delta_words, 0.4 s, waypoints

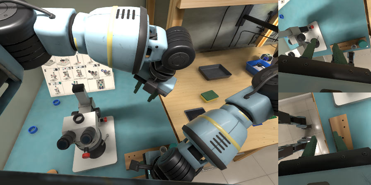R 10 561 108, -41 91 10, -14 -17 98, 46. L 16 335 306, -32 93 20, 85 37 -38, 46. Base. Head 3 47. Camera 648, 0 73 68, 100 0 0

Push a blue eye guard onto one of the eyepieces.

R right 0 L up 1 away 1 open 8 B501500500
